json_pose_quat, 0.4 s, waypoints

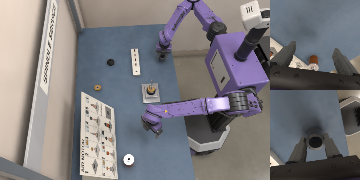R 365 -294 45, 0 0 -100, -96 29 0, 43. L 570 245 194, 1 0 -100, -52 85 0, 94. Base. Camera 722 618 1354, -8 -46 -88, -98 18 0
{"right": {"position": [0.365, -0.294, 0.045], "rotation": [0.002, -0.596, 0.803, 0.000], "gripper": 0.043}, "left": {"position": [0.570, 0.245, 0.194], "rotation": [0.003, -0.272, 0.962, 0.000], "gripper": 0.094}, "base": [0.000, 0.000, 0.000]}

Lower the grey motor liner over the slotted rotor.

{"right": {"position": [0.400, -0.230, 0.113], "rotation": [-0.001, -0.381, 0.924, -0.001], "gripper": 0.033}, "left": {"position": [0.570, 0.246, 0.194]}}
